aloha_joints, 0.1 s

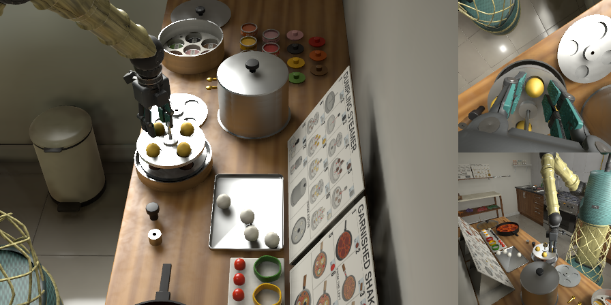R joints 129 15 23 107 -49 -36 -68, 711 -137 118, -1 1 -100, 91 42 0, 43. Torso joints 743. Camera 621 -1546 1348, 14 70 -70, 97 -24 -5
[2.249, 0.265, 0.401, 1.874, -0.856, -0.636, -1.189, 0.39, 0.743]

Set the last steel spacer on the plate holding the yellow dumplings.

[2.301, 0.292, 0.406, 1.897, -0.839, -0.671, -1.208, 0.39, 0.743]
